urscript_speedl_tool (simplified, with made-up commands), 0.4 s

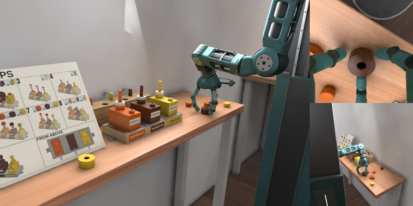R 235 375 1146, 0 100 -1, -66 0 -75, 54, tips 0 -36 153, 31 18 152, -30 18 152. Base. Camera 397, 1 30 95, 100 -4 0

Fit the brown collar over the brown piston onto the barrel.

speedl(in_tool([0.000, 0.000, 0.001, 0.00, 0.00, 0.00]), a=5)
rq_move(177)
set_thumb([0.000, 0.011, 0.000])
set_index([-0.010, -0.005, 0.000])
set_middle([0.010, -0.005, 0.000])
set_base([0.000, 0.000, 0.000])
